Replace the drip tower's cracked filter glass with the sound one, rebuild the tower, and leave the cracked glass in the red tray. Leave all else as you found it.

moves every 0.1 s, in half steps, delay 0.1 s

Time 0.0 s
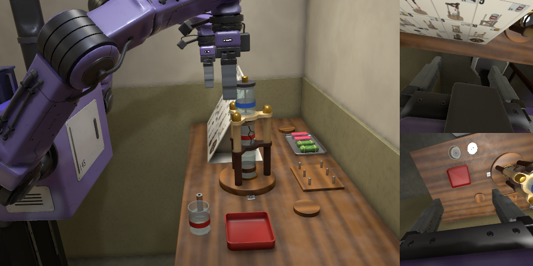C521 R513552439500600500507500600094e454517382 L505572550500600500494500400094e439504499

hold
R500496500 L500496500
R500486500e500486500 L500486500e500486500
R500470500e500470500 L500470500e500470500
R500452500e500454500 L500452500e500454500
R498438499e499444504 L500438500e497444501
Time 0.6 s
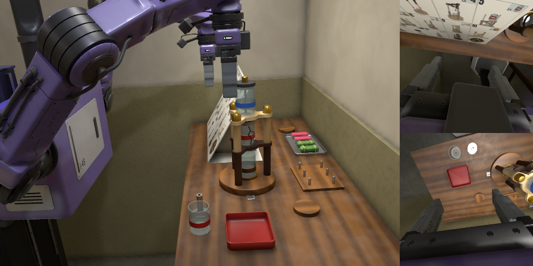C521 R513550439500600500507500600094e454515382 L505570550500600500494500400094e439503500

R498434499e499440504 L498434499e497442501
R500434500e499440502 L500432500e497440501
R500438500e499440502 L500438500e500440500
R500440500e500440500 L500440500e500440500
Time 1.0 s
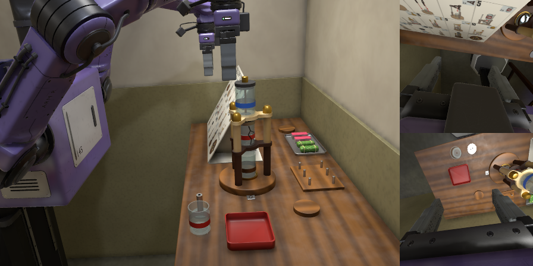C521 R513539439500600500507500600094e453504383 L505559550500600500494500400094e439492500

R500438500e500442500 L500440500e500440500
R500438500e501440498 L500438500e500440500
R500438500e500440500 L500438500e500438500
R500438500e500440500 L500438500e500440500
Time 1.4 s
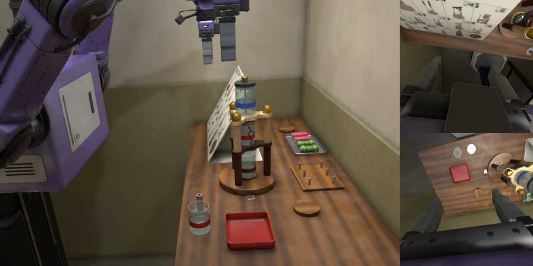C521 R513531439500600500507500600094e453497383 L505551550500600500494500400094e439485500

R500440500e500440500 L498440499e500440500
R500444500e500440500 L500444500e500440500
R500454500e502444494 L500454500e503442499
R500470500e502460494 L500470500e503458499
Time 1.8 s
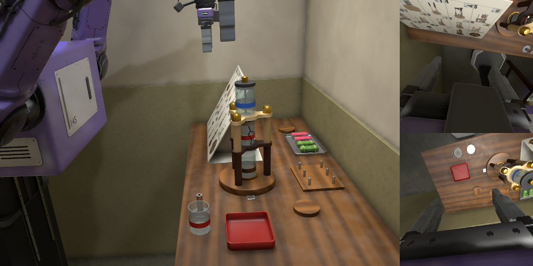C521 R513521439500600500507500600094e453488383 L505541550500600500494500400094e439475500

hold
hold
hold
hold
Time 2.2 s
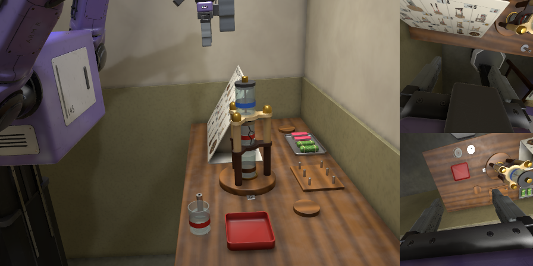C521 R513518439500600500507500600094e454483382 L505538550500600500494500400094e439470500

hold
R498498499 B500500502
B500500511
B500500527
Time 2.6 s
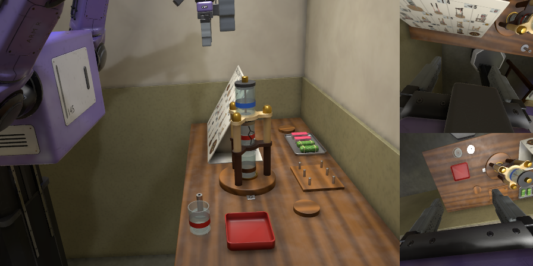C521 R513518439500600500506500600094e454483382 L505538551500600500494500400094e439470500

B500500545
R500498506e509508499 L498500506 B500500559
R499498508e511510498 L495500507 B500500567
L496500505 B500500569
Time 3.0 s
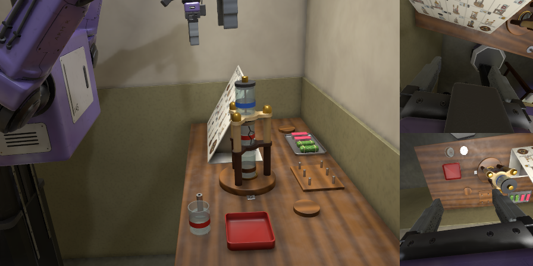C521 R514518456500600500493500600094e462483390 L491538565500600500507500400094e434470505

B500500566
R499500497 B500500557
B500500543
B500500526
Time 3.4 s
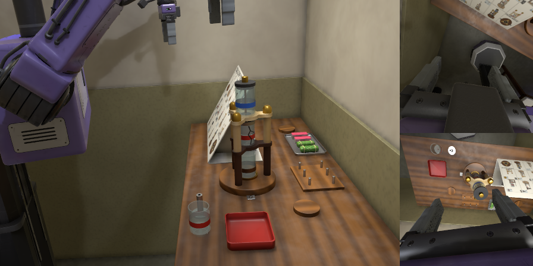C521 R512518478500600500475500597094e475484404 L469538582500600500525500403094e424470512

R501500496 L502498497
R502500494e487488500 L505498494
hold
hold
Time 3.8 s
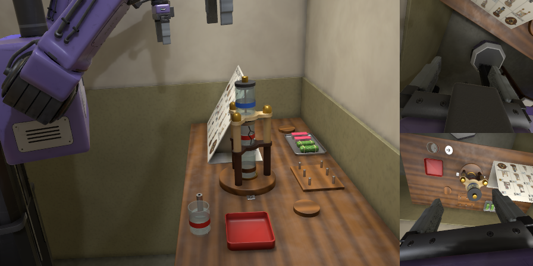C521 R512518482500600500472500596094e477484408 L466538584500600500528500404094e422470514

L499500502
hold
hold
hold
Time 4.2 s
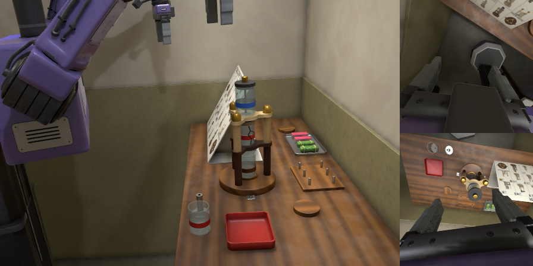C521 R511518481500600500472500596094e476482408 L466538584500600500528500404094e422470513

hold
hold
hold
R498512486500504500500 L509500485500508500500
R500526467500508500500 L522500464500516500500
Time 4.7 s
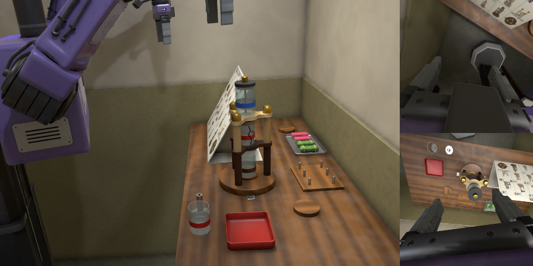C521 R512518481500600500472500596094e476482408 L466538584500600500528500404094e422470513

R502550436500516500500 L542500432500532500500e485498473
R502570408500524500500 L560498402500544500500e469488481
R502588386500530500500 L574498378500556500500e457484490
R499598373502534501500 L582498364500562500500e460484497
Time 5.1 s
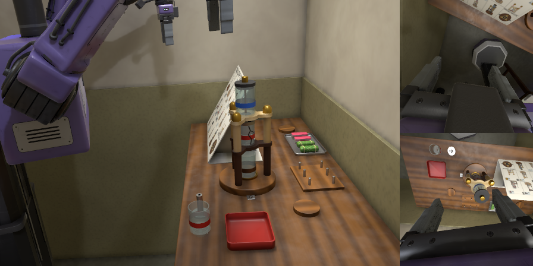C521 R512524474500600500479500598094e477484399 L471538576500600500515500401094e420469510

R498604368500534500500 L587498357500566500500
R498606368499536502500 L589500354498570499490e488496503
R500608366499536502500 L591506353498572499500e496494525
R500608366499536502500 L593514352496570495500e503496542
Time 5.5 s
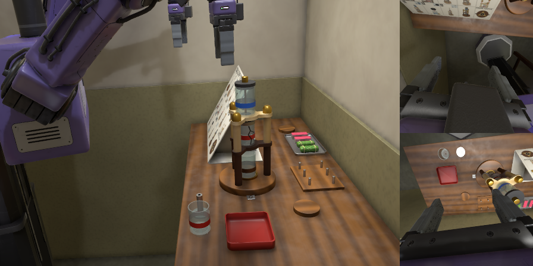C521 R512539454501600500497500600094e478491377 L484538555499600501481500402084e415468509

R499602373500534500500 L597526350487564475500
R496594384500530500500 L601538348472554451500
R496574406500524500500 L603550347455546430500
R495554431499518502500 L597558350443540421500
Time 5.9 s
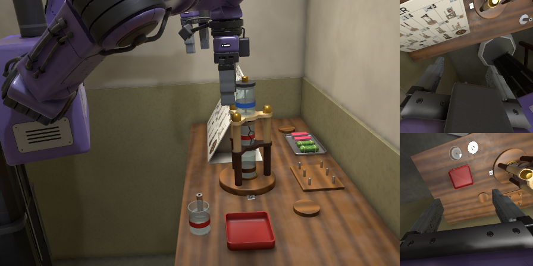C521 R512556434500600501516499599094e473502359 L499541531508600495448499414084e415467515

R498532460 L592560361437536421500
R501516483497506500500 L581556378438530430500
L565548409453520449500e546546634
L548540438472510468500
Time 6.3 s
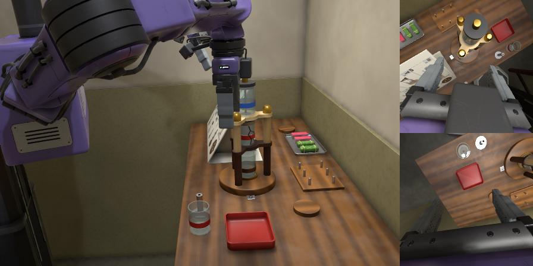C521 R511563425500600500523500597094e470508352 L514551508540583460430499428084e417468533

L528526466
hold
L505506494
hold
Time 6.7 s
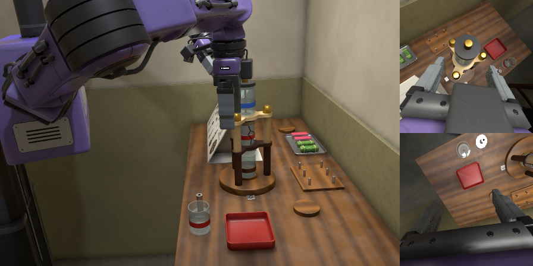C521 R512563425500600500524500597094e470508352 L520556500548571449427500432084e422473543

hold
hold
L509514492
L519528482
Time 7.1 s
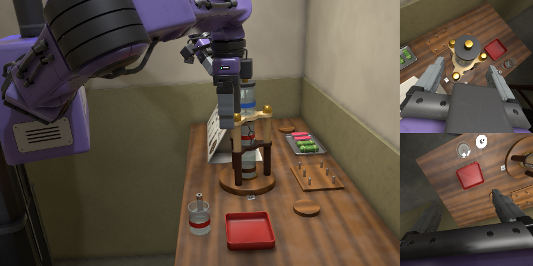C521 R512563425500600500524500597094e470508352 L520556500548571449427500431084e423474543

L532548469
L542562462
L543564460
L540558460
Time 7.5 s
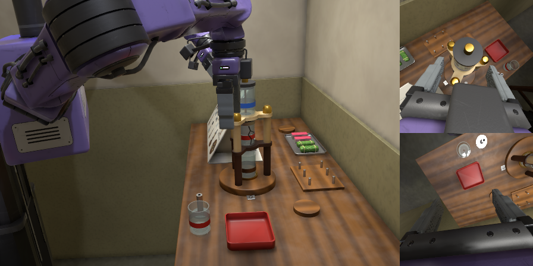C521 R512563425500600500524500597094e470508352 L524562497548571449427500431084e429477543

L532546469
L522534474
L514520485
hold
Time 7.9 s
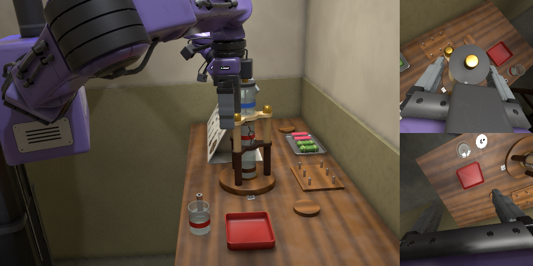C521 R512563425500600500524500597094e470508352 L529570491548571449427500431084e437483541

hold
hold
hold
L500500500500500500470
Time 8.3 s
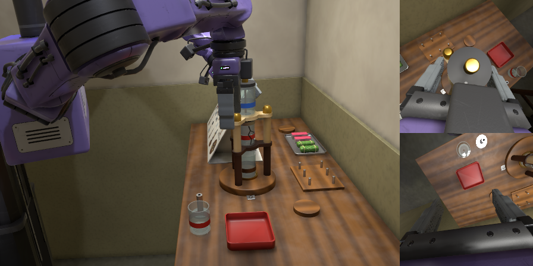C521 R512563425500600500524500597094e470508352 L530571490548571449427500431084e439484540

hold
hold
hold
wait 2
R503504520500528500500 L500484500500500500490
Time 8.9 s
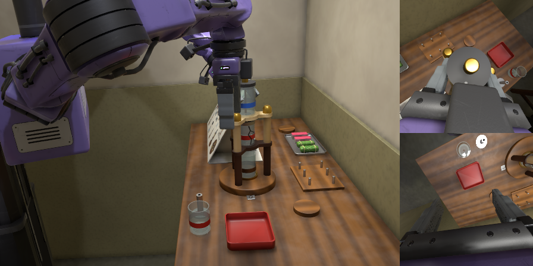C521 R512563425500600500524500597094e470508352 L530571490548571449427500431061e439484540

R507508543500558500500 L499464502
R511514574500596500500 L495434504
R514516594500624500500 L481414508
R513518608501642498500 L443428522
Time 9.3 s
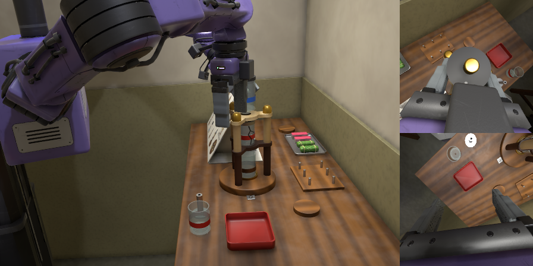C521 R513564431500600499553501585094e473506356 L530566490548571449427500431061e437482539

R513520614501650498460 L402462538e410454535
R514520617501652498460 L374514549e412472569
R515520618501654498460 L364556552e427498592
R517520619501654498478 L371594550e450528611
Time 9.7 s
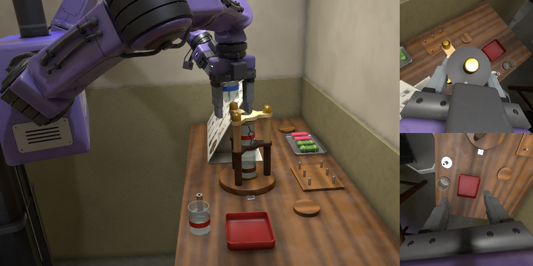C521 R515567448500600499598500522054e482504370 L516560496549571449428501431061e425474543

R518520617503654500500 L384616542e473556620
R518522617503654500500 L408628531e500580618
R518520615501650498500 L433632522
R516518601501634498500 L457634513
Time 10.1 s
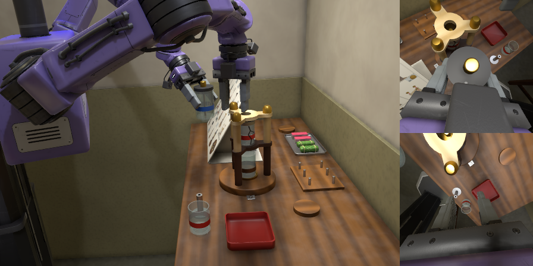C521 R518570466500600500583500444042e489504386 L499578502549571449427500431061e419481561

R512514583501610498500 L477638507
R507510553501574498500 L490638503
L496638502
L497634500
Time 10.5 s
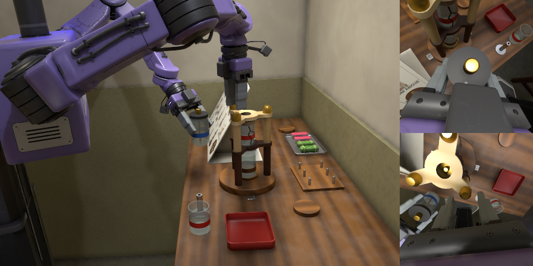C521 R520572479500600500539500408042e492506399 L496599504548571449427500432061e426500574

L497624500e523636535
L497600500
L499576502
R500500500 L499554502
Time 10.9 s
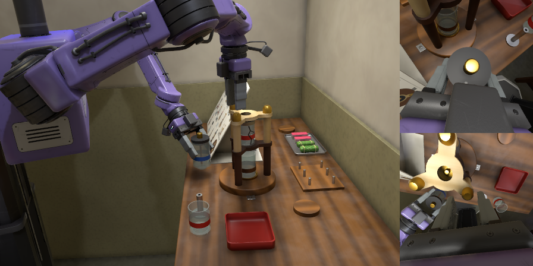C521 R520573479500600500535500406042e493506401 L496618504548571449427500432061e431521580

L500538500
L500524500
hold
hold
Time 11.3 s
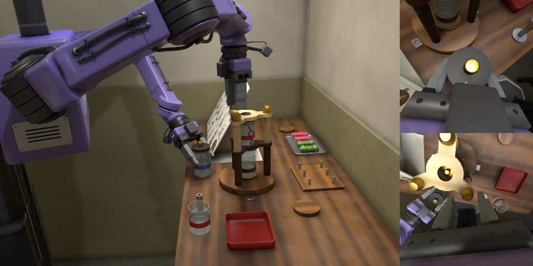C521 R520573479500600500536500407042e493506401 L496624504548571449427500431061e431528581

hold
hold
R498512499 L500502500500500500519
R500526497
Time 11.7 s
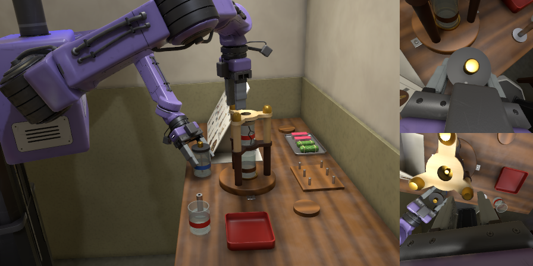C521 R520573479500600500536500407042e493506401 L496624504549571449427500431064e431529582

R498538496
R498542496 L497498500
R500538497 L492488507
R498532499 L482476517
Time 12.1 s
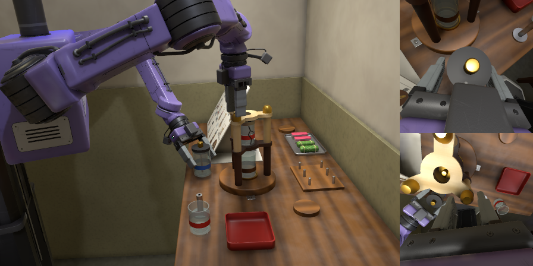C521 R520578479500600500536500407042e494508400 L495624504549571449427500431080e431529582

R498520499 L470454532
R497512500500500500470 L459436550500498500500
L467420578500482500500
L487412606500462500500
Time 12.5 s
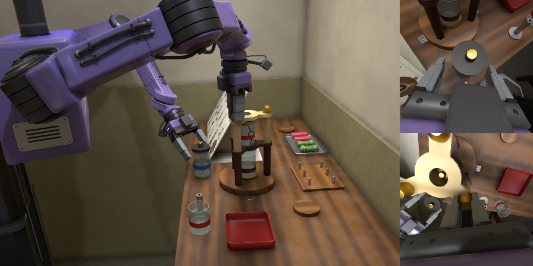C521 R520581479500600500536500407023e494510400 L491617509549571449428500431080e426523584

L517418632499436502500
L547426649499416502500e416460514
L565434658499402502500
L570440662500398500500
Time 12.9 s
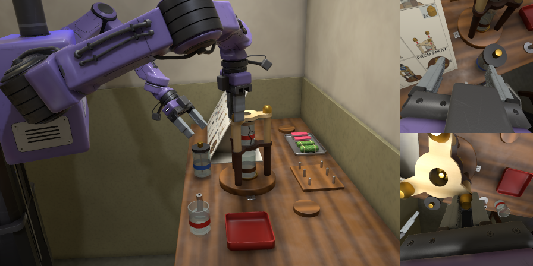C521 R520581479500600500536500407023e494510400 L494605529563571467454500411080e411512587

L568444658500402500500
L561448648501408498500
L549456621501424498500
L536466591500442500500
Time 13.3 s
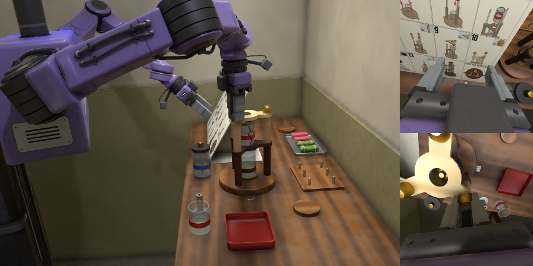C521 R520581479500600500535500407023e494510400 L504597552571571502503500400080e407509587

L521478554500464500500
hold
L503496512
Le499504502
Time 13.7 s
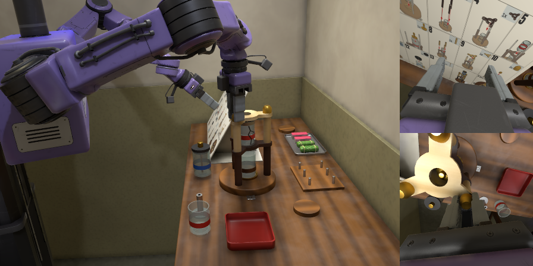C521 R520581479500600500535500407023e494510400 L508593561569571515522499403080e409507586

hold
hold
hold
R499502502500452500500
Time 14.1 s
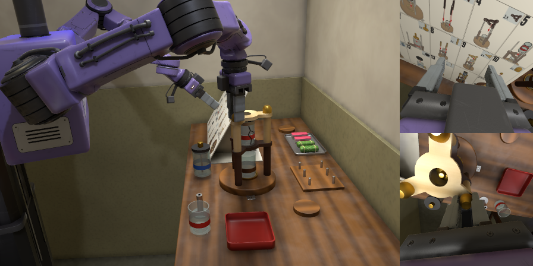C521 R520581479500600500535500407023e494510400 L508593562569571516523500403080e409507586

R499502502500404500500
R499502502500362500500
R499502502500346500500
R499502502500340500500 L500500500
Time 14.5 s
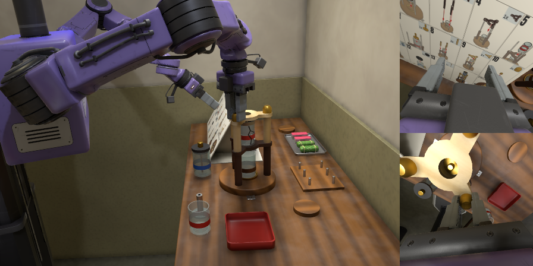C521 R520581479500600500574500433023e494510400 L508593562569571516523500403080e409507586

R499502502500338500500
R499502502500336500500
R499502502500336500500
R499502502500336500500
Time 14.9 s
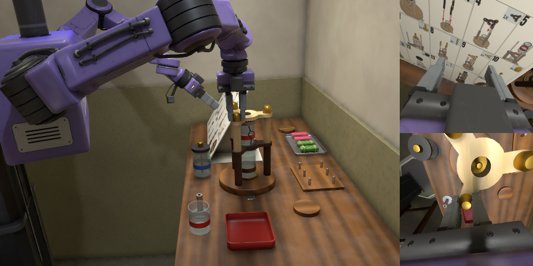C521 R520581479500600500599500512023e494510401 L508593562569571516523500403080e409507586

R499502502500336500500
R499502502500336500500
R499502502500336500500
R499502502500336500500
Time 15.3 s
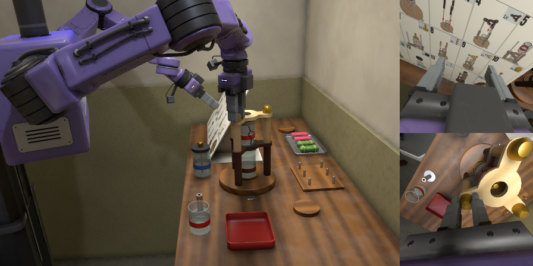C521 R520581479500600500546500589023e494509401 L508593562569571516523500403080e409507586

R499502502500336500500
R499502502500336500500
R499502502500344500500
R499502502500386500500
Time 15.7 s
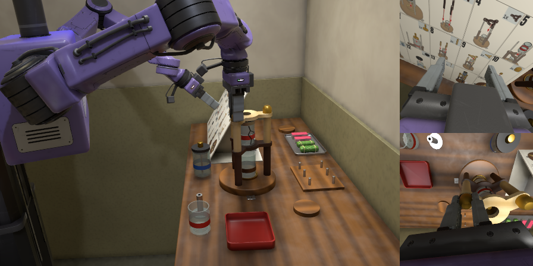C521 R520581479500600500472500596023e494509401 L508593562569571516523500403080e409507586

R499502502500440500513
R499502502500518500500
R500500500500584500500
R500498500500630500500
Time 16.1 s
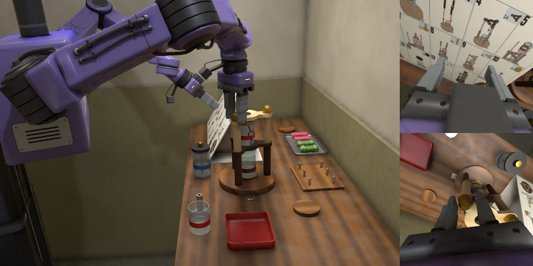C521 R520581479500600500447500585036e494509401 L508593562569571516523500403080e409507586

R501498498500650500500
R501500498500658500500
R500500500500660500500
R500500500500662500500
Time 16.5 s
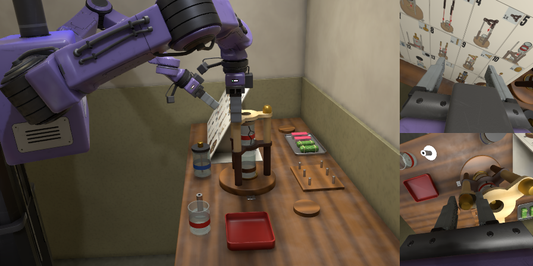C521 R520581479500600500522500598036e494509401 L508593562569571516523500403080e409507586

R500500500500662500500
R498500499500662500500
R498500499500662500500
R498500499500662500500
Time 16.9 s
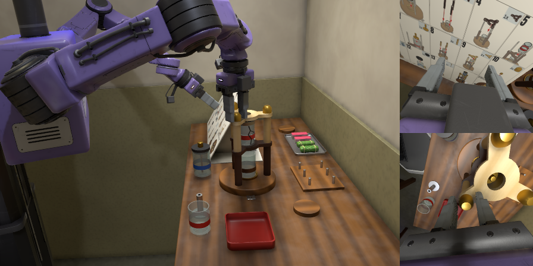C521 R520581479500600500589500546036e494510401 L508593562569571516523500403080e409507586

R500500500500664500500
R500500500500664500500
R500500500500662500500
R500500500500662500500
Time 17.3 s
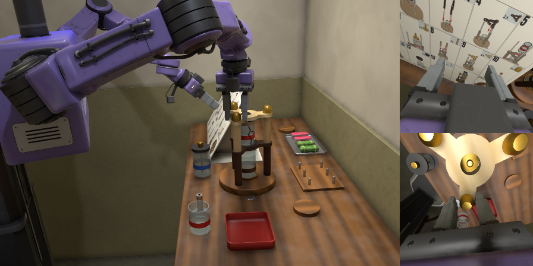C521 R520581479500600500592500462036e494510400 L508593562569571516523500403080e409507586

R500500500499662502500
R500500500499662502500
R500498500500662500500
R500498500500662500500
